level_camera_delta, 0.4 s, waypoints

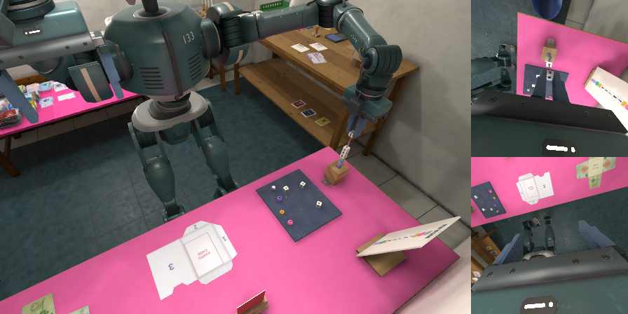R -244 215 324, 0 100 0, -88 0 -47, 110. L 322 486 551, 0 100 0, 49 0 -87, 13. Base. Camera 702, -2 73 69, 100 3 0

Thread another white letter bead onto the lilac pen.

R500500500 L500546502500500500496
